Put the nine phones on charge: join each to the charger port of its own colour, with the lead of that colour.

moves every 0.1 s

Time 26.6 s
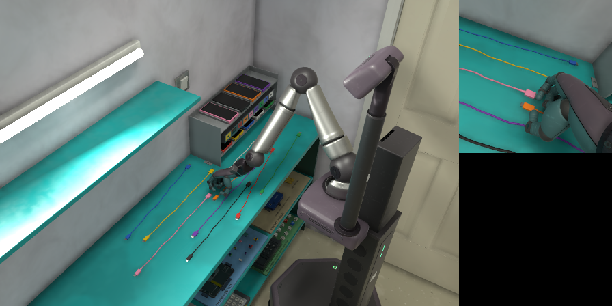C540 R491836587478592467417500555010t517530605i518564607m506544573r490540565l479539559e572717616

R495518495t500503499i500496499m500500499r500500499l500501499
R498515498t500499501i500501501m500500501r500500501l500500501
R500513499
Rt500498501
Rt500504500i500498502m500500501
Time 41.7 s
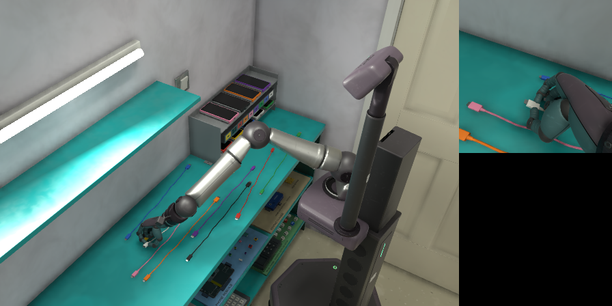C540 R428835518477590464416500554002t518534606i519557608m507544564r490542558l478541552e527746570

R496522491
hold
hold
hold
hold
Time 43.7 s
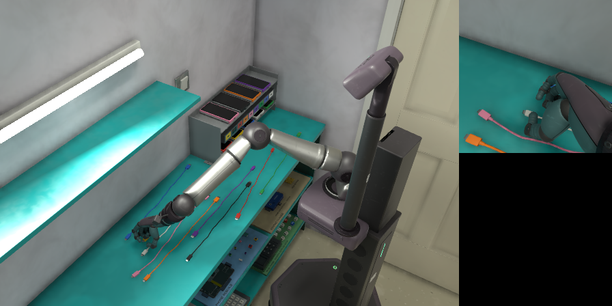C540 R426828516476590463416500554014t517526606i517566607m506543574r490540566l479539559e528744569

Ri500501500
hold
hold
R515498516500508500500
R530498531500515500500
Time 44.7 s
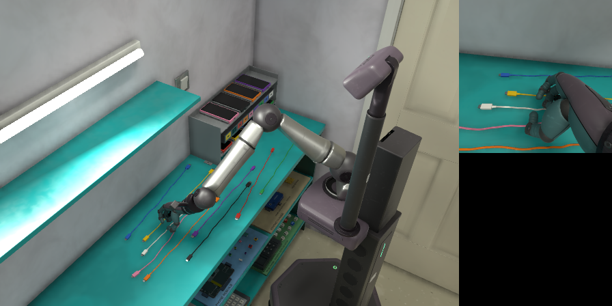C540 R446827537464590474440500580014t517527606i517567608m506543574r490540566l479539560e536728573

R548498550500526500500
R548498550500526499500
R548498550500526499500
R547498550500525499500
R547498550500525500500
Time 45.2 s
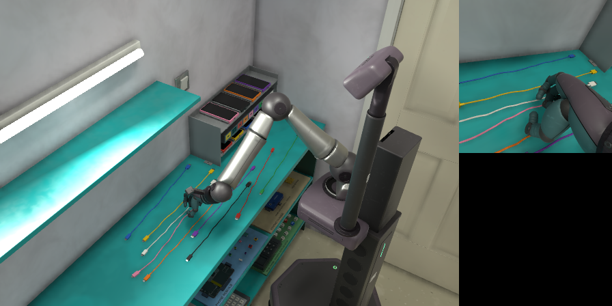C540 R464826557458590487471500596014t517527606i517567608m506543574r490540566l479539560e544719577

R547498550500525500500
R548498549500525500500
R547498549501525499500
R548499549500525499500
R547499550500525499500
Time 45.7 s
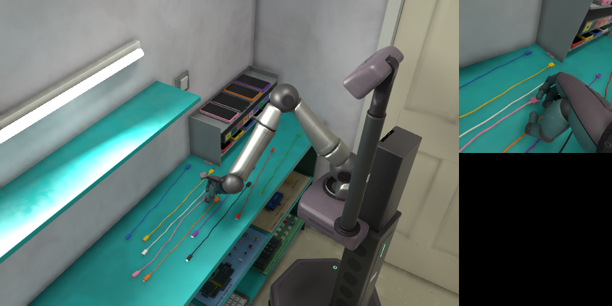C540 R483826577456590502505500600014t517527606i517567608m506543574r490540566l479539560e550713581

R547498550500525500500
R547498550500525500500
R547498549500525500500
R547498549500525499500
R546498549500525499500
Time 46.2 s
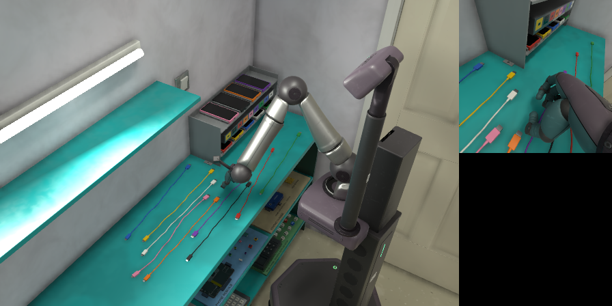C540 R502825597459590516539501592014t517527606i517567608m506543574r490540566l479539560e557708585

R546498549500525499500
R546499549500525500500
R547498549500525500500
R547498549500525500500
R546498549500525500500
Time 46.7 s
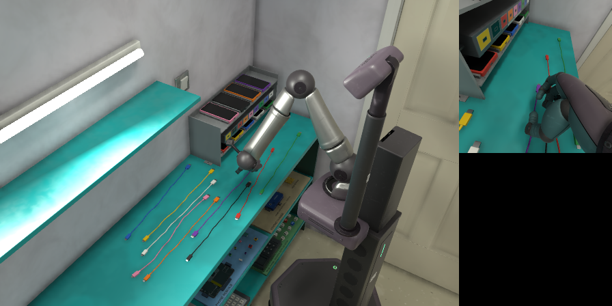C540 R520825617467590529568501574014t517527606i517567608m506543574r490540566l479539560e564705591

R546498549500525499500
R546499550500525499500
R546498550500525500500
R546499550501525500500
R546498549501525500500
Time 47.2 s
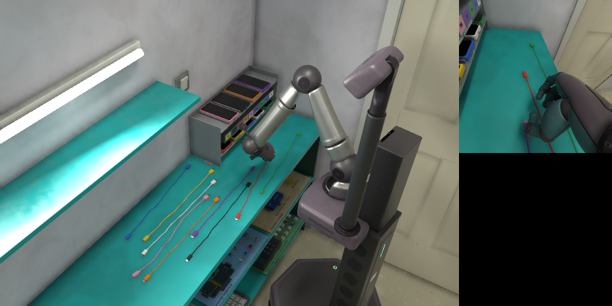C540 R539825637479590539589501547014t517527606i517567608m506543574r490540566l479539560e571704597

R546498549500525500500
R546498550500525500500
R547499550500525500500
R546499550500525500500
R546498550500525500500
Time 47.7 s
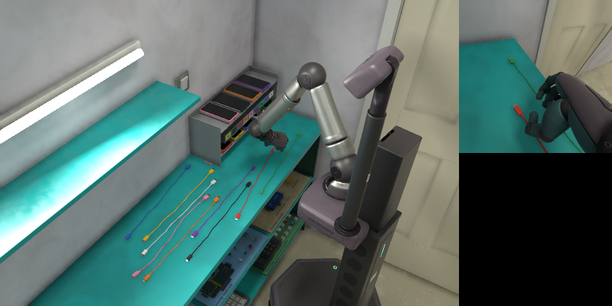C540 R558824657494590543599501514014t517527606i517567608m506543574r490540566l479539560e576706605

R544498547500524500500
R532498534500517500500
R519499519
hold
hold
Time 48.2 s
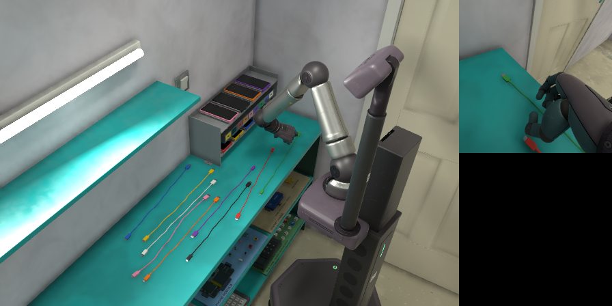C540 R568824668502590543600501495014t517527606i517567608m506543574r490540566l479539560e580708611

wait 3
R500500499
hold
hold
R508503509500506500500
R515506520500512500500
R522509530500518500500
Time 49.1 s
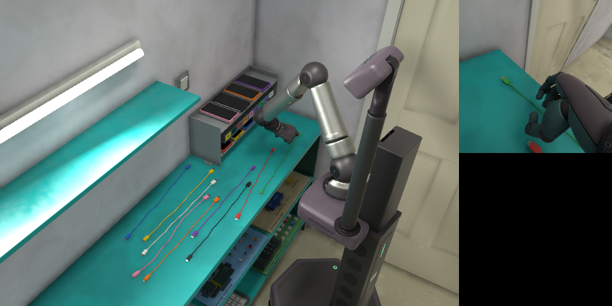C540 R571825671505590543599500488014t517527606i517567608m506543574r490540566l479539560e580710613

R524510533500519500500
R525510533500519500500
R526511533500519500500
R526511533500519500500
R524510532500518500500
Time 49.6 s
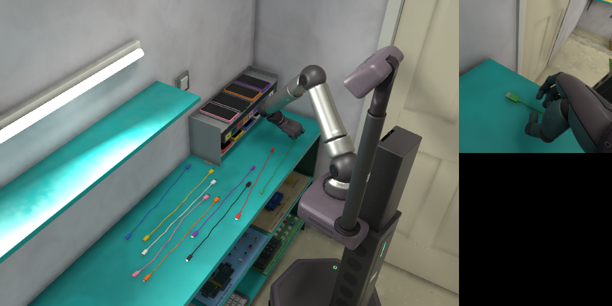C540 R581830684516590540593500462014t517527606i517567608m506543574r490540566l479539560e581719623

R517507522500513500500
R511503512
hold
hold
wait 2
R505505505
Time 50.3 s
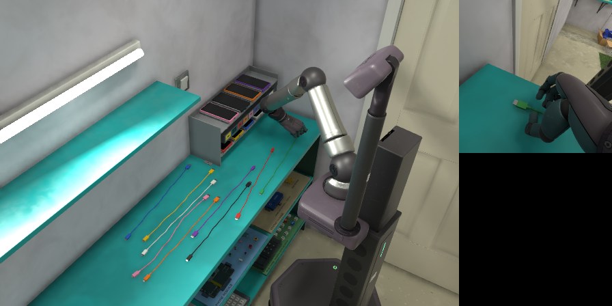C540 R585831689520590539589500454014t517527606i517567608m506543574r490540566l479539560e583724628

R510511510
R514516514
R514519513
R510518510
R506518505
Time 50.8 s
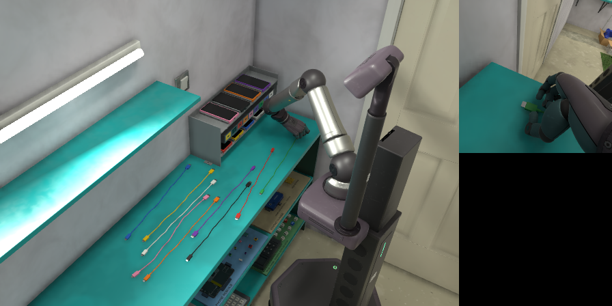C540 R589837693520590538589500454014t517527606i517567608m506543574r490540566l479539560e583728632

R503515502501500500500
R501513500
hold
hold
hold
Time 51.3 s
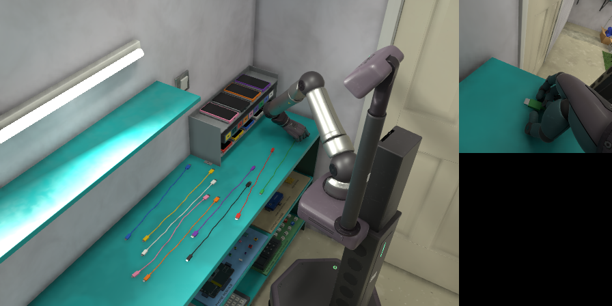C540 R589841694520590539589500454013t517527606i517567607m506543574r490540566l479539560e583731633

Rt500504501i500496501
hold
Ri500495500
Rt500503500i500495500
Ri501495500
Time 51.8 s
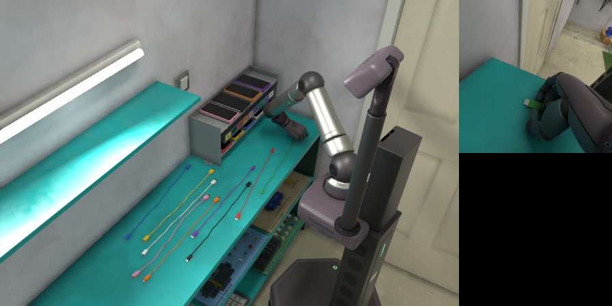C540 R589841694520590539589500454006t518531606i518562608m506543574r490540566l479539560e583731633

R501502499t500502500i501495500
Rt500499500i500499500
Rt500503498i500496498m500500499r500500498l500500499
Rt500509496i501492495m500500497r500500497l501500497
Rt501513494i502488493
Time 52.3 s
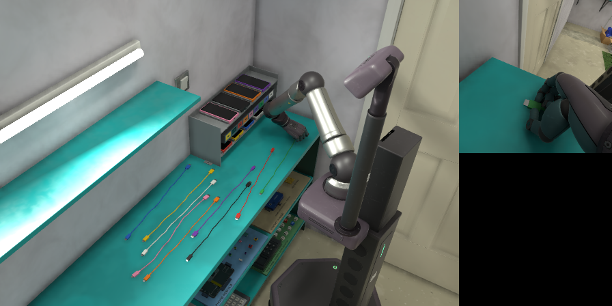C540 R589841694520590539589500454004t518533606i518560607m506543572r490540564l479539558e583731633

Rm500500497r500500497l501501497
R500497499t501513494i502487494m500500497r500500497
R500491499m500500497l500500498
R501478498i503486493m500500497r500500497l500500498
R502466496500499500500t500509496i502490495m500500497l500500498
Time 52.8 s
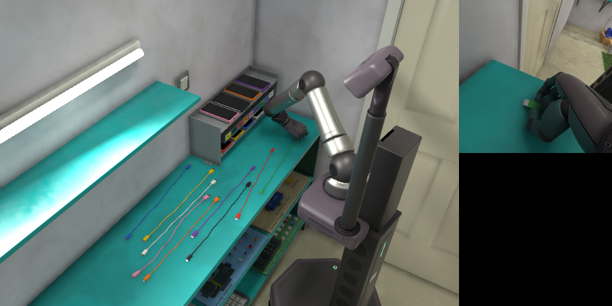C540 R589838694520590539589500454004t518533606i519559608m506543568r491540560l479540554e583730633

R502462494500493500500t500505497i501494496m500500497r499500497l500501498
R502465492500486500500m500500497r499501497l500501498
R502469491500480500500m500500497l500501498
R501471490500478500500i501493497m500501498
R500470489500477500500
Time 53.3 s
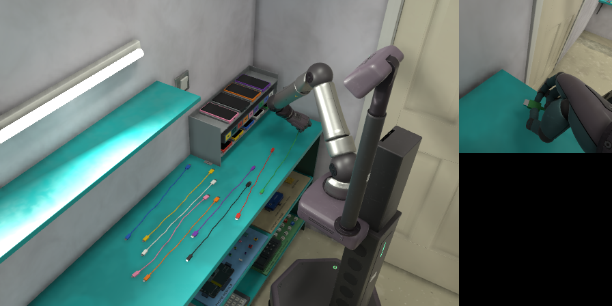C540 R589825691511590542597500474004t518533606i518560608m506544563r490541557l478541551e587717624

R498468489500476500500m500501499r500502499l500501499
R497468489500476500500
R495470490500475500500
R493475494500476500500
R491479497500476500500
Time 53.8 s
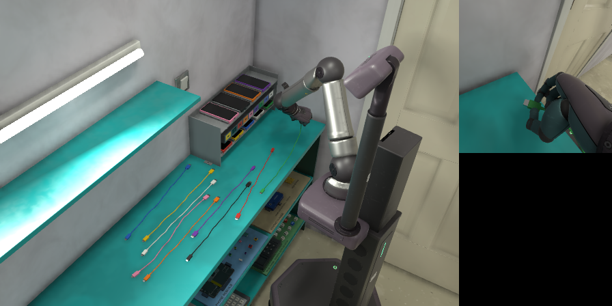C540 R587813688497590544600500507004t518533606i518560608m506545563r490543556l478542551e593704611

R488483502500476500500
R485486504500476500500
R481488508500475500500
R477490511500475500500
R474493515500475500500
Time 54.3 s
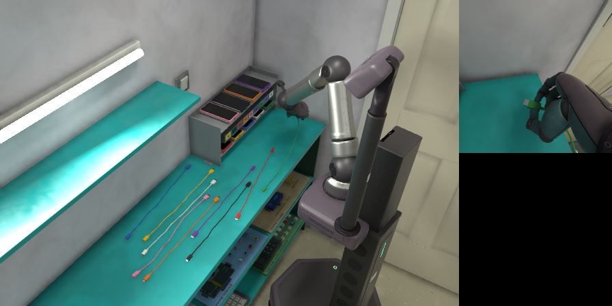C540 R579808691483590540591500540004t518533606i518560608m506545563r490543556l478542551e597700605

R471495517501476500500
R471497518501476501500
R471498518501476501500
R472499518500475500500
R472499518500475500500t500505498i501493496
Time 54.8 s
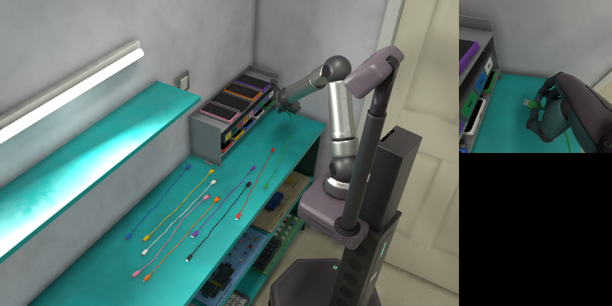C540 R567807698470590532573500568004t518533606i518560608m506545563r490543556l478542551e598700607

R472501518500476500500
R472501518501477501500
R472505518500484501500t500506497i501492496
R473507517t500505497i501493496
R479506512
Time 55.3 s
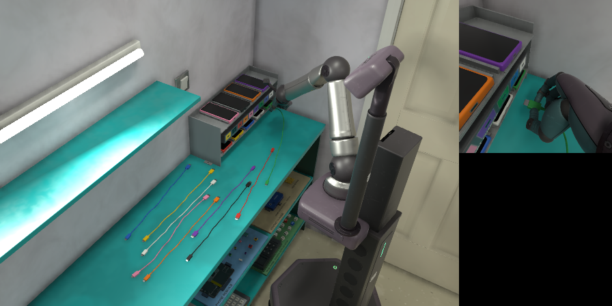C540 R555809705463590523554501584005t518533606i518560608m506545563r490543556l478542551e598704613

R487503507501499500500t500505498
R496500502
hold
hold
hold
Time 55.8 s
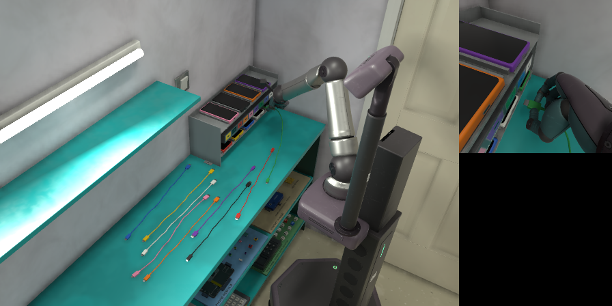C540 R553810706463590524554500584005t518533606i518560608m506545563r490543556l478542551e597706615

hold
R492498503
R485497507
R482497508
R486498507
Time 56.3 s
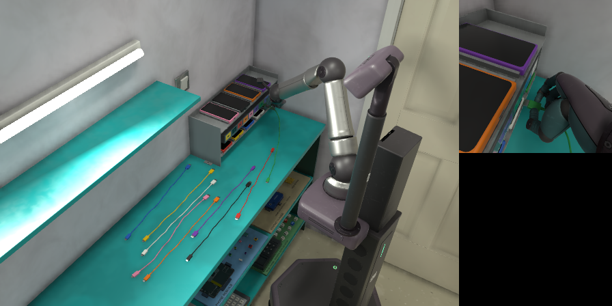C540 R549809708463590524554500584005t518533606i518560608m506545563r490543556l478542551e596707616

R492498504
R494499502
R495499502
R495499502500501500500
R496499501
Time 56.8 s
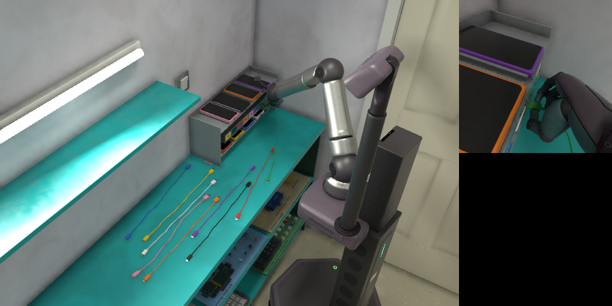C540 R547809710463590524555500584005t517533606i518560608m506545563r490543556l478542551e595709618

R497499500t501506497i502492496
Rt502508496i502490495
Rt502509496i502489494
Rt502511495i502488493
Rt502512494i503487492
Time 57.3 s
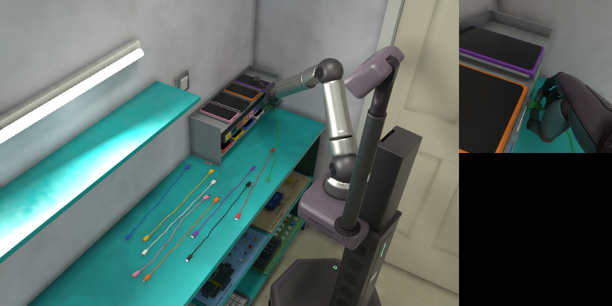C540 R547809710463590524555500584004t517533606i518560608m506545563r490543556l478542551e594709618

Rt502513494i503486492
R498499500t503520488i504480486m500500501l500500501
R497499499498500501500t504526483i502475480
R495499500498501502500t505526482i504474479
R493499501t505528481i506473478l501500500
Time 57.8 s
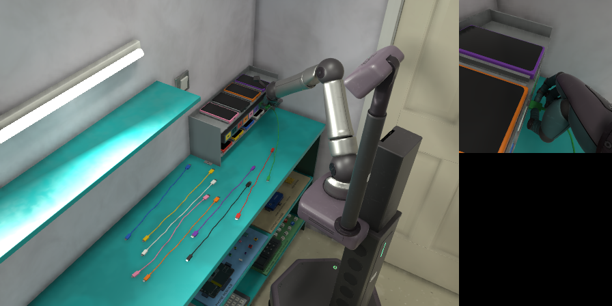C540 R546809710463590523556502583004t517534606i518560608m506545563r490543556l478542551e595709618

R492499501499501501500m500500499
hold
R495499500t503515492i503484491
R497500499501499500500t501500500i500499500m500500501l499500500
R498500499t501498500i500502500
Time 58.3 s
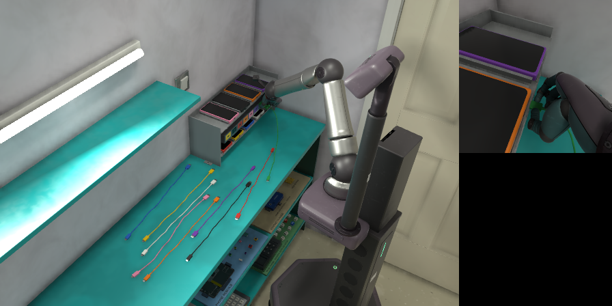C540 R545809711463590523556502583004t516534606i518561609m506545563r490543556l478542551e595710619

Rt500495501i499504500
Rt500495500i500504499l501500500
R501499498500500499500l501500500
hold
Rm500499504r500498503l500500501
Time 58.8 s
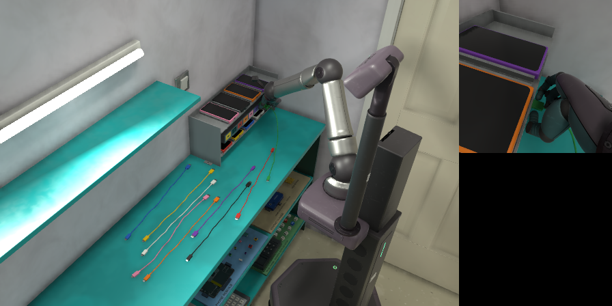C540 R545809710463590523556501583012t516528606i518565608m506545564r490543556l478542551e594710619

R507502497t501500500m500500506r500497504l501497503
R517506492501500500500m500500506r500498506l501498506
R522508489t501505500i500495500m500499507r500499508l501498507
R517506491501501500500m500499505r500500506
Ri500495500
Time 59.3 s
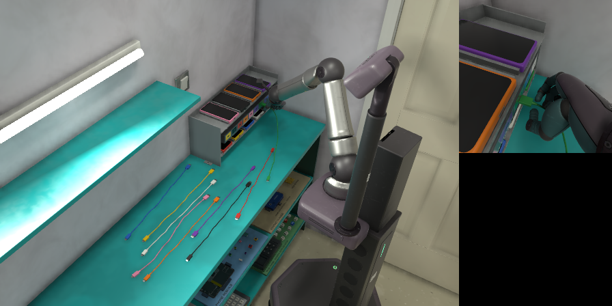C540 R550811708463590524556500583005t518532606i518561608m506543574r490540566l479539559e595708617

Rt500502500i500495500
hold
Rt500502500
Rt500503500
Rt500500499i500497499
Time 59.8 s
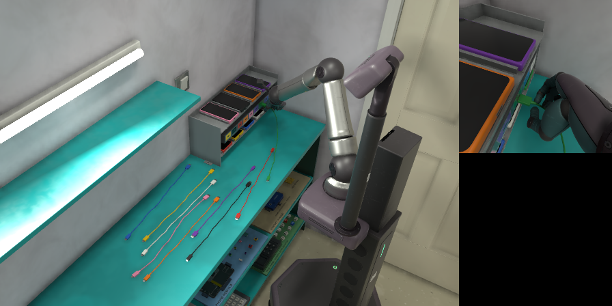C540 R550811708464590525556500583000t518536606i518557608m506543574r490540566l479539559e595708617

Rt501506496i502491495m500500498r500500498l500500498
Rt500502499i500497499m500501500r500500499l501500500
R498498500t500500501i500503501m500500501r500500501l500500501
R494496502i499506502r500500501l500500501
R490495504t499499502m500500501
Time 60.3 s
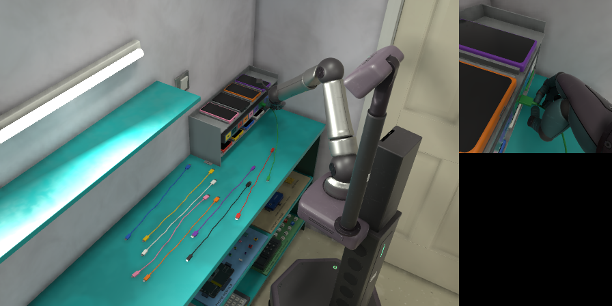C540 R549811708464590525556500583000t518537606i519557608m506543574r490540566l479539560e595708617

R488497505t500500501i500501501
R486497505i500499500
R484498505
R484498505t504501500
Rt507502500i500497499
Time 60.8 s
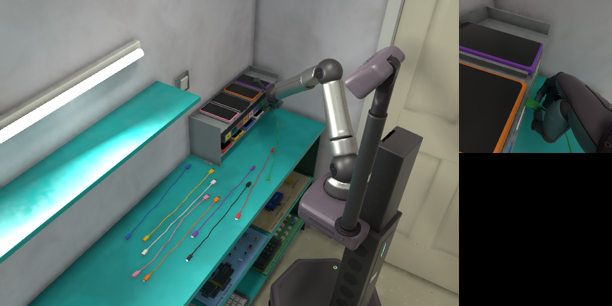C540 R547810710464590525557500582002t510535606i518559609m506544574r490540566l479539560e594710619

Rt508504499i501495498m500500499
R492499502t506511495i502489494m500500497r500500497l500500498
R497499498t499505497i501494497m500500499r500500499l500500499
R499499497t496499500i500500501m500500501r500500501l500500501
R500499497t497496500i500503500l500500501
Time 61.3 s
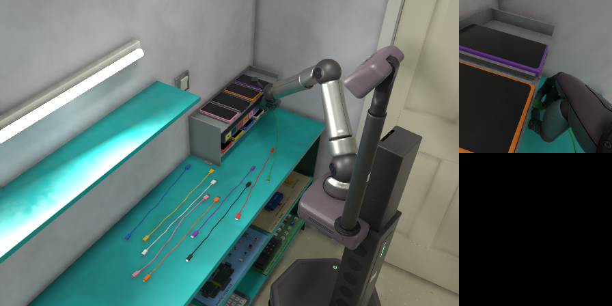C540 R544810710464590525557500582004t514534607i518562610m506544574r490540566l478539559e593710619

Rt497494502i499504500
Rt500494501i499505499
Rt503497500i500503499
Rt504499499
Ri500499499
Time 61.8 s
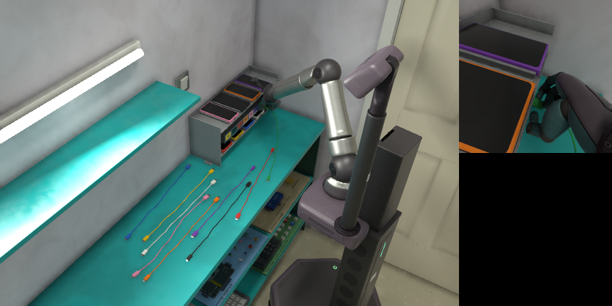C540 R544810710464590525556500583012t516528607i517567608m506544574r490540566l478539559e593710619

R508499496l501500500
R521499491t501500500
R526500489
R521500490
hold
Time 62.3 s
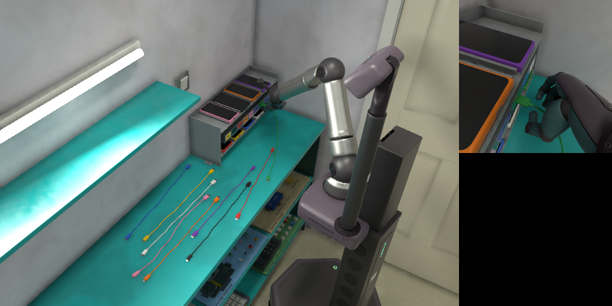C540 R551810707464590525556500583012t517528607i517566608m506544574r490540566l479539559e595707616

hold
hold
hold
R498499500
R496499500t501505500i501495500
R495499500
